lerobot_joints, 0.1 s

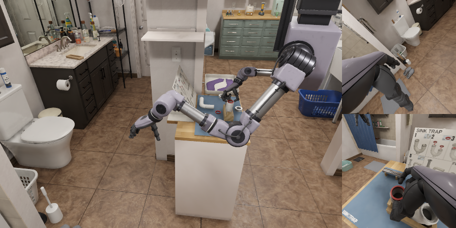R joints -26 36 124 64 -59 1, 308 -244 145, -24 48 -84, 93 37 -6, 30, tips 15 15 109, 24 78 110, 5 44 74, -11 40 66, -27 38 59. L joints 25 25 92 25 -79 1, 593 425 264, 0 0 -100, -100 0 0, 96, tips 15 12 123, 26 -105 124, 5 -106 125, -16 -106 122, -40 -102 103. Torso joints 713. Base. Camera 158 1151 919, 33 -77 -54, -92 -38 -2
{"right_j1.pos": -25.8, "right_j2.pos": 35.8, "right_j3.pos": 124.0, "right_j4.pos": 63.6, "right_j5.pos": -59.4, "right_j6.pos": 1.5, "right_grip.pos": 32, "right_thumb_x.pos": 15.4, "right_thumb_y.pos": 15.4, "right_thumb_z.pos": 109.5, "right_index_x.pos": 23.7, "right_index_y.pos": 77.5, "right_index_z.pos": 110.2, "right_middle_x.pos": 5.0, "right_middle_y.pos": 43.9, "right_middle_z.pos": 74.1, "right_ring_x.pos": -11.3, "right_ring_y.pos": 40.2, "right_ring_z.pos": 66.0, "right_little_x.pos": -27.1, "right_little_y.pos": 38.1, "right_little_z.pos": 59.3, "left_j1.pos": 24.8, "left_j2.pos": 25.0, "left_j3.pos": 91.8, "left_j4.pos": 24.8, "left_j5.pos": -79.4, "left_j6.pos": 0.8, "left_grip.pos": 100, "left_thumb_x.pos": 15.0, "left_thumb_y.pos": 12.0, "left_thumb_z.pos": 123.1, "left_index_x.pos": 25.9, "left_index_y.pos": -105.5, "left_index_z.pos": 124.4, "left_middle_x.pos": 5.0, "left_middle_y.pos": -106.2, "left_middle_z.pos": 125.3, "left_ring_x.pos": -16.1, "left_ring_y.pos": -106.4, "left_ring_z.pos": 121.7, "left_little_x.pos": -39.7, "left_little_y.pos": -102.1, "left_little_z.pos": 103.2, "t1.pos": 713.2, "forward.pos": 0.0, "left.pos": 0.0, "turn_left.pos": 0.0}

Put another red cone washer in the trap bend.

{"right_j1.pos": -26.3, "right_j2.pos": 37.5, "right_j3.pos": 125.6, "right_j4.pos": 63.8, "right_j5.pos": -58.8, "right_j6.pos": 3.4, "right_grip.pos": 32, "right_thumb_x.pos": 15.5, "right_thumb_y.pos": 15.1, "right_thumb_z.pos": 109.4, "right_index_x.pos": 24.3, "right_index_y.pos": 77.7, "right_index_z.pos": 110.3, "right_middle_x.pos": 5.0, "right_middle_y.pos": 43.9, "right_middle_z.pos": 73.8, "right_ring_x.pos": -11.4, "right_ring_y.pos": 40.2, "right_ring_z.pos": 65.4, "right_little_x.pos": -27.2, "right_little_y.pos": 38.1, "right_little_z.pos": 58.7, "left_j1.pos": 24.8, "left_j2.pos": 25.0, "left_j3.pos": 91.8, "left_j4.pos": 24.8, "left_j5.pos": -79.4, "left_j6.pos": 0.8, "left_grip.pos": 100, "left_thumb_x.pos": 15.0, "left_thumb_y.pos": 11.9, "left_thumb_z.pos": 123.1, "left_index_x.pos": 25.9, "left_index_y.pos": -105.4, "left_index_z.pos": 124.4, "left_middle_x.pos": 5.0, "left_middle_y.pos": -106.2, "left_middle_z.pos": 125.3, "left_ring_x.pos": -16.1, "left_ring_y.pos": -106.4, "left_ring_z.pos": 121.6, "left_little_x.pos": -39.7, "left_little_y.pos": -102.0, "left_little_z.pos": 103.2, "t1.pos": 713.2, "forward.pos": 0.2, "left.pos": 0.0, "turn_left.pos": 0.0}
